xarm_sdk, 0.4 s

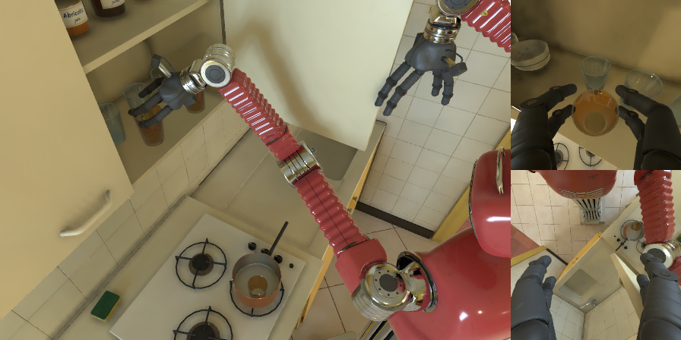R 322 63 1778, 0 0 -100, 0 100 0, 126, tips 18 -74 147, 18 74 147, -18 74 147, -18 -74 147. L 538 664 1724, 30 79 -54, 93 -36 0, 56, tips 18 36 146, 18 -36 146, -18 -40 147, -18 39 147. Camera -200 576 2232, 66 -18 -73, -27 -96 0
right.set_servo_cartesian([322.3, 62.7, 1778.1, 180.0, -0.1, 180.0])
right.set_gripper_position(850)
right.move_thumb(18.4, -73.8, 146.7)
right.move_index(18.4, 73.6, 146.7)
right.move_middle(-18.4, 73.6, 146.7)
right.move_ring(-18.4, -73.6, 146.7)
left.set_servo_cartesian([537.5, 663.9, 1723.9, -179.6, -57.6, 68.4])
left.set_gripper_position(376)
left.move_thumb(18.4, 35.9, 146.3)
left.move_index(18.4, -35.9, 146.1)
left.move_middle(-18.4, -40.0, 147.1)
left.move_ring(-18.4, 39.4, 147.2)

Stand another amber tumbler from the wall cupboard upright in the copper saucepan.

right.set_servo_cartesian([321.7, 62.2, 1778.3, 179.9, 0.0, 180.0])
left.set_servo_cartesian([481.8, 652.8, 1736.9, -179.5, -57.9, 77.1])
left.set_gripper_position(378)
left.move_thumb(18.4, 36.2, 146.1)
left.move_index(18.4, -35.6, 145.9)
left.move_middle(-18.4, -28.9, 146.1)
left.move_ring(-18.4, 28.1, 146.2)
